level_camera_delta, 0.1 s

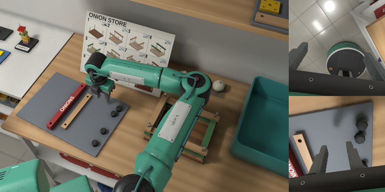R -155 971 684, 1 100 -1, 89 -1 -45, 36. L -701 849 521, 0 100 0, 91 0 40, 110. Base. Camera 1060, 2 81 58, 100 -2 0

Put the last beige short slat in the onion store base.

R449512509500501501501 L500500500500500500500 B500500500
